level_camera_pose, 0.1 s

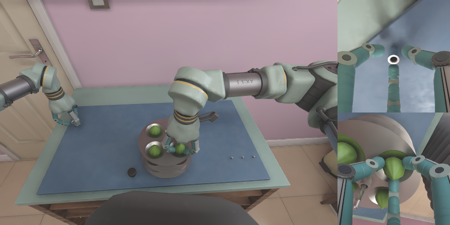R 36 447 281, -4 100 4, -17 3 -98, 31, tips 0 -24 147, 20 11 147, -20 12 147. L -428 555 479, 0 100 0, 6 0 100, 29, tips 0 22 146, 21 -12 147, -19 -11 147. Base. Camera 598, 0 72 69, 100 0 0
R509612320496600504483503402031t500500500i500500500m500500500 L393639370500600500506500600029t500500500i500500500m500500500 B500500500

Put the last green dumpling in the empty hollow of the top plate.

R509611320496600504483503402036t500497500i503502500m497502500 L393640370500600500506500600021t500496500i496502500m505503500
